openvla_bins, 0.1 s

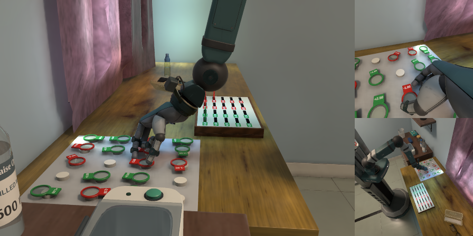R -78 86 744, -31 93 -19, -66 -6 75, 26, tips 15 19 125, 15 75 125, 6 43 74. Base. Camera 354, 0 -94 -33

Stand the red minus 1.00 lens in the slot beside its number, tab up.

128 130 124 128 124 135 69 128 128 128 128 128 128 128 128 128 128 128 128
